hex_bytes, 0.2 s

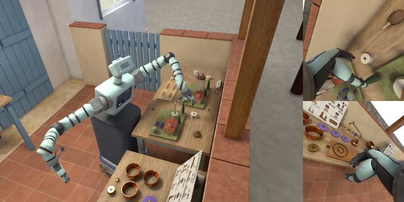R -536 1065 699, 6 100 3, 64 -1 -77, 27, tips 13 19 104, 20 59 105, 5 59 105. L 255 1079 1375, -17 95 26, -98 -20 8, 71, tips 13 3 105, 20 -81 105, 6 -81 105. Base. Camera 1231, -3 60 80, 100 4 0

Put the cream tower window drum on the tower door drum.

800800800800800800A9180080080080080080080080080087F6AF88C7CD70B5B21D5800800800800800800800800800800800800
